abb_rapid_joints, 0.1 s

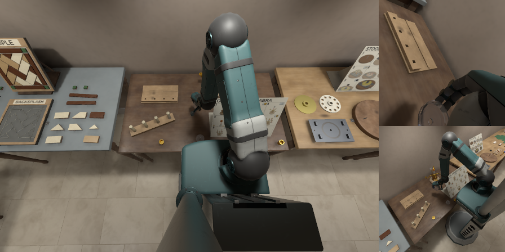R joints -16 52 131 -40 -11, 466 124 161, 5 -11 -99, 91 42 0, 50, tips 15 10 125, 24 76 125, 7 74 125. Torso joints 823. Base. Head 0 69. Camera -4 173 988, 36 0 -93, 0 -100 0
MoveAbsJ [-15.9,52.0,130.7,-40.1,-11.2], vmax, fine, tool0;
g_MoveTo 50.3;
Set_thumb [15.5,9.7,124.6];
Set_index [23.8,75.7,125.2];
Set_middle [6.7,74.4,125.4];
Set_torso [822.6];
Set_base [0.0,0.0,0.0];
Set_head [0.0,68.7];

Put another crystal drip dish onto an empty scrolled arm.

MoveAbsJ [-10.2,49.1,127.7,-34.3,-12.0], vmax, fine, tool0;
g_MoveTo 35.3;
Set_thumb [16.2,24.7,123.6];
Set_index [22.9,69.3,124.2];
Set_middle [6.5,66.7,123.6];
Set_base [0.2,0.0,0.0];
Set_head [0.0,68.6];
